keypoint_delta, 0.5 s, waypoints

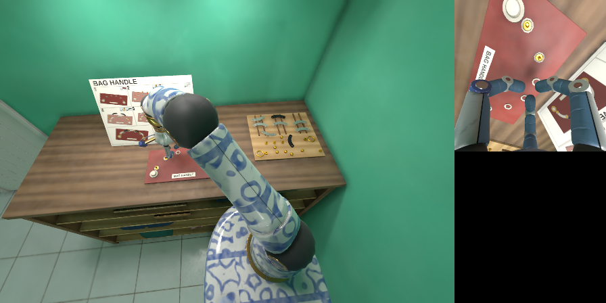R -238 645 448, 0 100 0, -10 0 99, 19, tips 0 -18 132, 15 9 132, -15 9 132. Base. Head -6 56. Camera 710, 0 82 57, 100 0 0

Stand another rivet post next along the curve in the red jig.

R694497532501499505502499496t500500500i500500500m500500500 B500500500
